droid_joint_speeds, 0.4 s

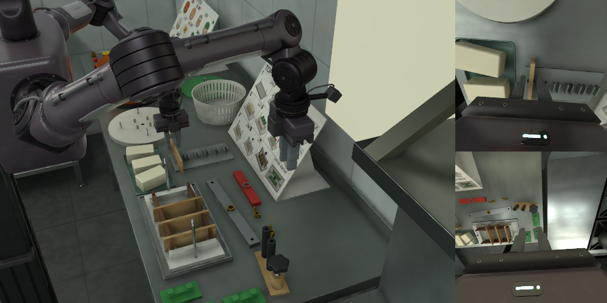R joints 139 41 -141 86 -79 36 -57, 526 -340 392, 0 1 -100, -1 -100 -1, 24. L joints 86 55 -123 100 -55 -8 42, 422 290 57, 0 0 -100, 100 -3 0, 24. Torso joints 878. Base. Camera 124 -1076 1008, 28 77 -58, 94 -35 -2

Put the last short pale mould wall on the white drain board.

[0.00, 0.00, 0.00, 0.00, 0.00, 0.00, 0.00, 0.79, -0.05, -0.03, 0.00, -0.04, 0.04, -0.01, -0.01, 0.78, 0.000, 0.000, 0.000, 0.000]
